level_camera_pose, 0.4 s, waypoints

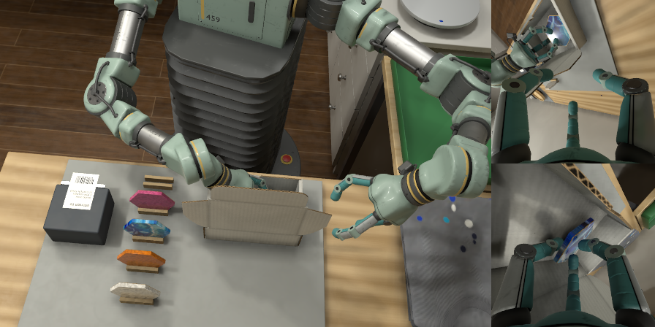R 92 998 488, 62 78 -4, 78 -62 -5, 24, tips 0 -25 147, 16 9 146, -15 9 146. L 243 830 391, -55 83 4, 83 55 -5, 69, tips 0 43 147, 37 -22 147, -37 -21 147. Camera 1854, 5 85 52, 100 -6 0
R523750372562578496578438495024t500500500i500500500m500500500 L561707348445583504583555495069t500500500i500500500m500500500

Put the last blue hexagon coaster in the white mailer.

R518748373553585497585447495051t500488498i510507501m488506500 L561707348445583504583555495070
